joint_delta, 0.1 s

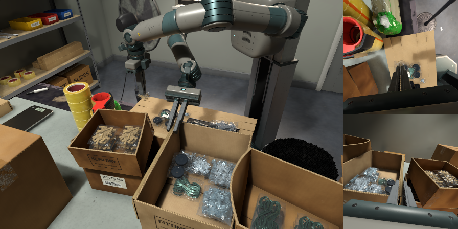R joints 86 -19 -104 65 -153 34 -104, 686 433 206, 58 69 -42, 77 -64 0, 14. L joints 107 15 -120 74 114 -72 4, 713 101 187, 0 0 -100, -72 -70 0, 4. Torso joints 678. Camera 876 1017 714, -25 -77 -59, -94 34 -5

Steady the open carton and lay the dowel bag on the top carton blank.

R501500499499502499499497 L463462485512478550554503
